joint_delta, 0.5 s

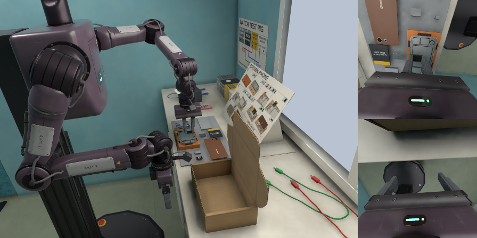R joints -30 0 -2 124 -22 -94 23, 292 -185 753, 0 0 -100, 0 -100 0, 110. L joints 89 27 -113 99 -67 -5 69, 439 100 823, 0 0 -100, -100 3 0, 22. Torso joints 729. Base. Camera 276 -855 1395, 11 88 -47, 98 -17 -8

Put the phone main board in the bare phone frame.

R501501500499500501500500 L497595472524526484426497 B500500500
